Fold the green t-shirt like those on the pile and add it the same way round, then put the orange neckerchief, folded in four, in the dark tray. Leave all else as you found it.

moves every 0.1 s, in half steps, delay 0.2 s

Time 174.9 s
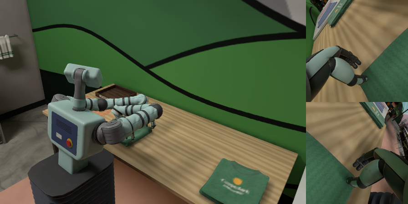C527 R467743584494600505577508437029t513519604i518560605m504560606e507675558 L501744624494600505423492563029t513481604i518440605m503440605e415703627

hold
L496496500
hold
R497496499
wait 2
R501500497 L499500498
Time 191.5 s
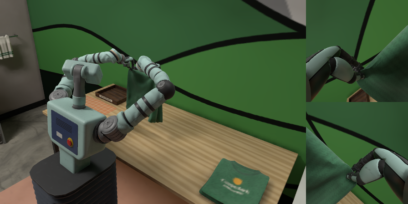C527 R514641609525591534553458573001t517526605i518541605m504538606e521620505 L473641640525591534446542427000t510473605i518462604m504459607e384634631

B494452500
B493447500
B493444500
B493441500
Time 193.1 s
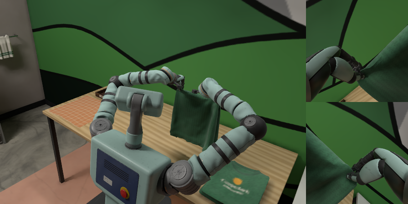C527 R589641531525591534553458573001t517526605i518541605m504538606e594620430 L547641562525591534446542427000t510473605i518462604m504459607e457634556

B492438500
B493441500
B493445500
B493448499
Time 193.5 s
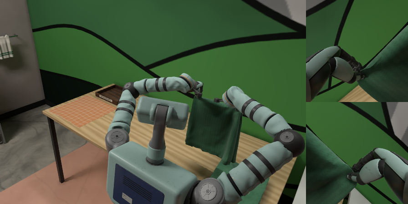C527 R612641507525591534553458573001t517526605i518541605m504538606e619620404 L570641538525591534446542427000t510473605i518462604m504459607e482634530

B494452500
B495457500
B496462500
B496467500
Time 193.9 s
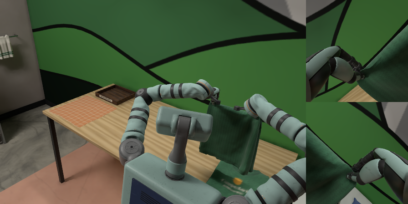C527 R626641492525591534554458573001t517526605i518541605m504538606e630620391 L584641523525591534446542427000t510473605i518462604m504459607e493634517

B496472500
B497478500
B498484500
B499490500
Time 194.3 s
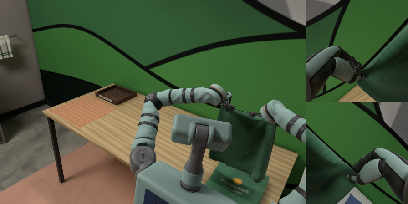C527 R637641480525591534554458573001t517526605i518541605m504538606e642620378 L596641511525591534446542427000t510473605i518462604m504459607e505635504

B500495500
hold
hold
hold
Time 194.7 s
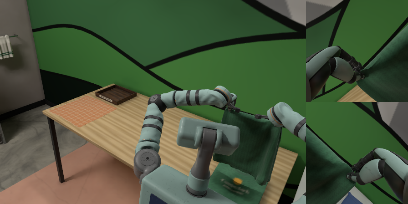C527 R640641477525591534554458573001t517526605i518541605m504538606e645620376 L598641508525591534446542427000t510473605i518462604m504459607e507635502

hold
hold
hold
hold
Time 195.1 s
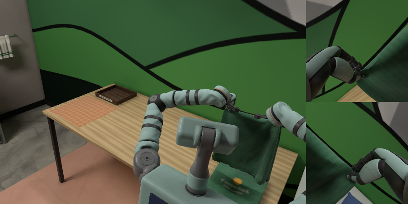C527 R640641478525591534553458573001t517526605i518541605m504538606e645620376 L598641509525591534446542427000t510473605i518462604m504459607e508634502

hold
hold
hold
hold
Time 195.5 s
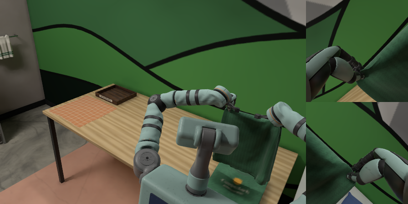C527 R640641478525591534554458573001t517526605i518541605m504538606e645620376 L598641509525591534446542427000t510473605i518462604m504459607e508634502

hold
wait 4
R504498505 L504498505
R510500513501500497500 L509498512502500499500
R514500520503500497500 L514498518503500497500
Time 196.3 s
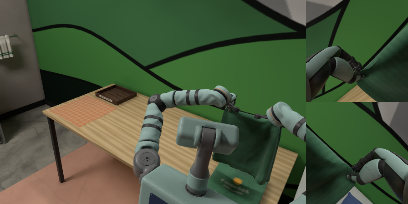C527 R640641478525591534553458573001t517526605i518541605m504538606e645620376 L598641509525591534446542427000t510473605i518462604m504459607e508634502

R518500523504500499500 L517500521
R521500526506500498500 L519500527503500497500
R522500528505500496500 L520500529505500496500
R522500530505500496500 L522500530506500498500
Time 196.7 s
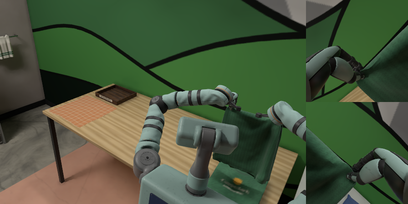C527 R645642484526589536553455572001t517526605i518541605m504538606e645622380 L603642515527590536447544428000t510473605i518462604m504459607e511637503

R524500534505500496500 L524500534506500498500
R526500535505500496500 L525502536505500496500
R527500537505500496500 L527502537505500496500
R528502539507500495500 L528500539507500495500
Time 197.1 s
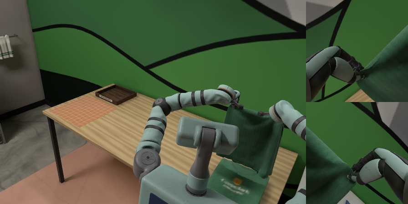C527 R651643492528588538552452571001t517526605i518541605m504538606e645625386 L609643523528588538448548429000t510473605i518462604m504459607e515641504

R528502539507500495500 L528502539507500495500
R530500538507500495500 L528502539507500495500
R530500538507500495500 L527500537507500495500
R527500537505500496500 L527500537504500494500
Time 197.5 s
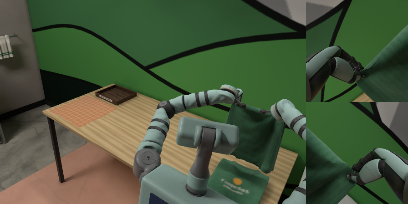C527 R657644500530586541551449569001t517526605i518541605m504538606e644628391 L615644531530586541449551431000t510473605i518462604m504459607e518643503

R527502537505500496500 L527500537504500494500
R526500535507500495500 L526500535507500495500
R526500533507500495500 L524502534
R523500532 L523500532505500496500
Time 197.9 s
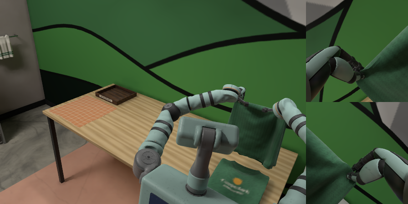C527 R664645511533583544549445567001t517526605i518541605m504538606e641633401 L622645541533583544451555433000t510473605i518462604m504459607e526646502

R522500528506500498500 L522500528505500496500
R518500525505500496500 L518500525505500496500
R517498521505500496500 L516498524505500496500
R514498518 L514498518
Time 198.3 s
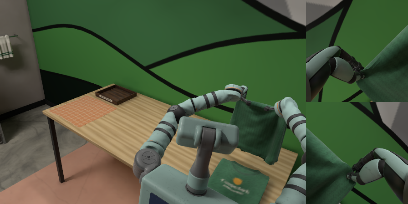C527 R669646517534582547548442566001t517526605i518541605m504538606e639636407 L627646548534582546452558434000t510473605i518462604m504459607e530647500

R510498513503500497500 L510498513504500499500
R504498505 L504496505
L499498496
R492506490498502501500 L494506490498500501500
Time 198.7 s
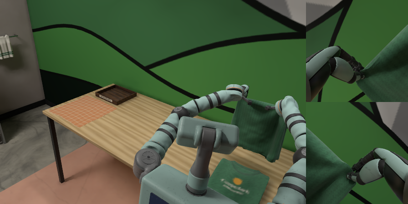C527 R673646522535580548547440565001t517526605i518541605m504538606e635640413 L631646553535580548452560436000t510473605i518462604m504459607e535648497

R486518482497502503500 L487516484494500502500
R485524478495500504500 L483524479493500505500e485508510
R484528476493498505500 L482528477493500505500e483506511
R480534471492500507500 L482532475491500505500
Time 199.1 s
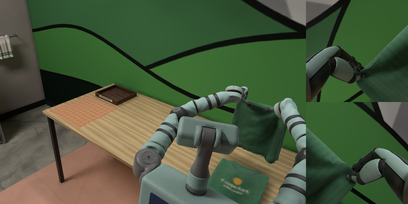C527 R671650519534582546549442566001t517526605i518541605m504538606e638639410 L629650550534582546451557434000t510473605i518462604m504459607e532649500

R479536467490500508500 L480536471490500506500
R477540468490500506500 L477540468490500506500
R476542466488500507500 L475540464490500508500
R475544463488500509500 L473544463488500509500
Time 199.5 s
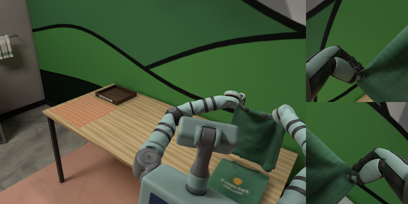C527 R666659513530586541551449569001t517526605i518541605m504538606e642639404 L625659544530586540449550430000t510473605i518462604m504459607e527652503

R471544460488500509500 L472546461488500509500
R469548458488500509500 L469548458488500509500
R468550457487500510500 L468550457487500510500
R467550455487500510500 L467550455487500510500e479508508
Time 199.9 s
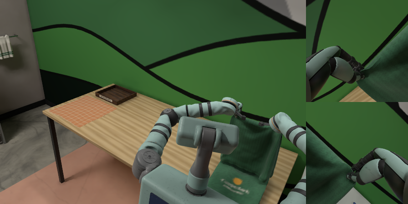C527 R660670505525591533554458573001t517526605i518541605m504538606e646639398 L618670535525591533446542427000t510473605i518462604m504459607e521656506

R467550455487500510500 L467552455487500510500
R467550453487500510500 L467550453487500510500
R467552453488500509500 L467552453487500510500
R467554453488500509500 L467554453487500510500
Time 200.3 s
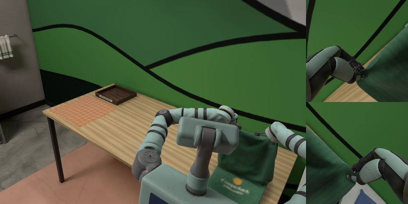C527 R653682495519595525556469577001t517526605i518541605m504538605e650639393 L611682525519595525444531423000t510473605i518462604m504459607e516658508

R467552453488500509500 L467552453488500509500
R465552454488500509500 L465552454488500509500
R467552453488500509500t499529487 L467552453488500509500
R467552455490500508500 L467552455490500508500
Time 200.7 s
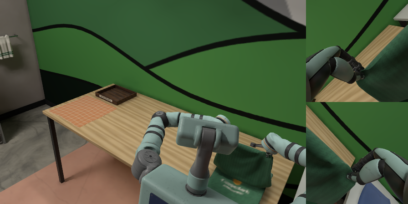C527 R646693486513597518558477578001t517526605i518541605m504538605e652641390 L605693516514598518442522421000t510473605i518462604m504459607e512661509

R468550457490500506500 L468550457492500507500
R471548458491500505500 L469550458492500507500
R470548460491500505500 L471546460491500505500
R470544460491500505500 L471546460491500505500
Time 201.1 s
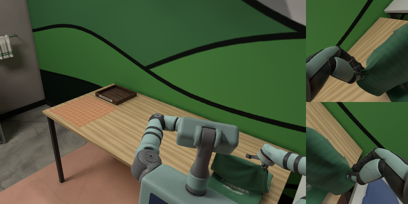C527 R639706476508599511559486580001t517526605i518541605m504538605e654643388 L597706507508599511441514420000t510473605i518462604m504459607e509664510

R472542461493500505500 L472542461493500505500
R475540464493500505500 L475538464493500505500
R477536468495500504500 L476536466493500505500
R478532470495500504500 L478532470495500504500
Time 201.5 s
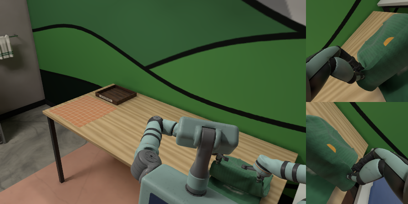C527 R632717466504600505559493580001t517526605i518540605m504538605e655648387 L590717497504600505441507420000t510473605i518462604m504459607e508670510

R481528473 L481528473497500503500
R482526477497500503500 L484524476497500503500
R486520480497498503500 L486520480497500503500
R491508488 L491510488
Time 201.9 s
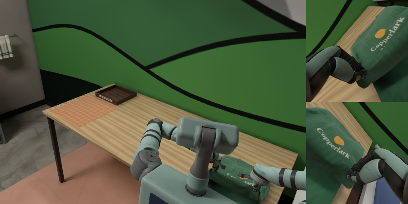C527 R628725461502600503560497580001t517526605i518540605m504538605e656651387 L586725491502600502441503419000t510473605i518462604m504459607e507673510

R496500495498500501500
hold
hold
hold
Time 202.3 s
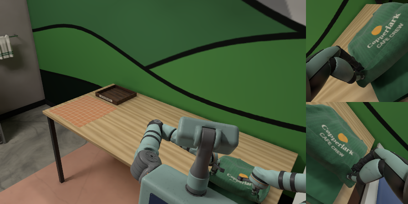C527 R627726459501600501559499581001t517526605i518540605m504538605e656652387 L585726490501600502441502419000t510473605i518462604m504459607e507674510

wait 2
R498502494 L495502493
R494508490 L492508490
R490512487 L491512488
R488514485 L490514485498500501500
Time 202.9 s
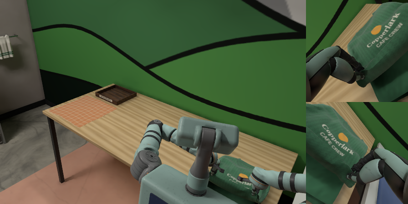C527 R626727458501600501559498581001t517526605i518540605m504538605e656652387 L584727489501600502441502419000t510473605i518462604m504459607e507674510

R487516484 L486516482
R486518482498500501500 L486518482
R486518480 L486518480498500501500
R486518480498500501500 L486518480
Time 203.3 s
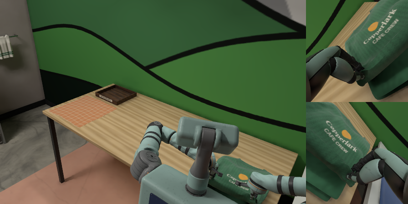C527 R624732455501600501559499581001t517526605i518540605m504538605e657654388 L582732486501600501441501419000t510473605i518462604m504459606e507677510

R486516480 L486516480
R486516480498500501500 L486516480499500503500
R486514482 L486514482
R487512484499500503500e494492511 L487512484498500501500
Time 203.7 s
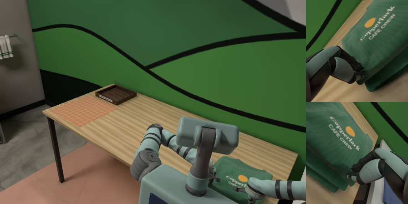C527 R621736452500600500559500581001t517526605i518540605m504538605e657656388 L579736482500600500441500419000t510473605i518462604m504459606e507680509

R490510485e488480518 L488508485498500501500
R490506487498500501500e488482518 L490506487
Re495490508 L495504491498500501500
hold
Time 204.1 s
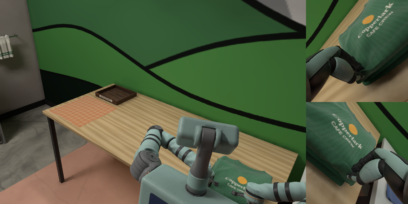C527 R619739448499600499559501581001t517526605i518540605m504538605e655655390 L577739479499600499441499419000t510473605i518463604m504459606e507682509

hold
hold
R499498496i497481490m501492495 L497496497i497516491
R496498495t498521492i498490495m500499498 L496496495t505479492i499507496m499504496
R496496495t496504498i500508500m500516501 Lt504497498i500489501m499487500
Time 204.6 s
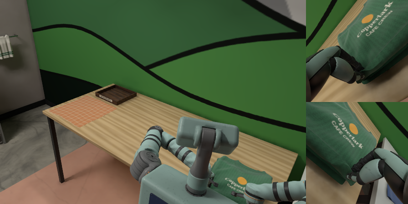C527 R619739448499600499559502581001t517526605i518540605m504537605e655654391 L577739479499600498441498419000t510473605i518463604m504459606e507682509

R496496495t496491499i500520501m500526502 L498496494t503509500i500476502m500481499
Rt496487500i501522500m500520500 L495496493t502513500i497479501m501483499
R498498494498500501500t498487500i500518499m500513498 Lt501514501i498482500m501485499
Rt499494500i500507499m500504498 L497498497t500506500i499492500m500493500
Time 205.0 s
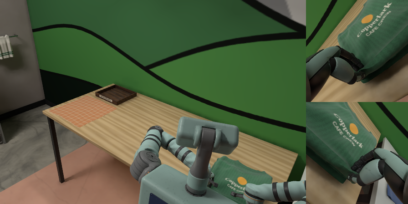C527 R618739447499600499559502581025t513521604i518557606m503559606e655654392 L576739478499600498441498419023t513479604i519444606m504443605e507682509

R497496497t500499500i500501500m500502500 L498498494499500503500i500497500e505490502
R496496495 L498496494e504492500
L496496495500500500500m500501500
R496498495
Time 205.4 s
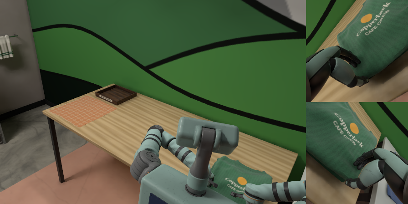C527 R618739446498600498559503581036t513515604i518563605m503564605e655653391 L576739477498600498441497419036t513485604i518436605m504436605e508681509

R496498495 L496496495
R496496495
R496494495498500501500 L498496494
R496488495 L497488493498500501500
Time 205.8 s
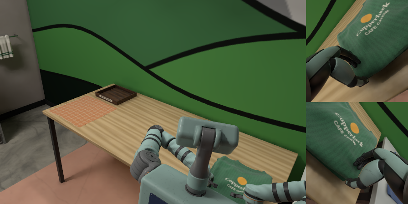C527 R617739446498600498559503581035t513515604i518563605m503564605e655653392 L575739476498600498441497419036t513485604i518437605m504437605e508681509

R497480493 L495478493
R495470493 L495470493
R495464493 L495466493
R496460495 L496460495
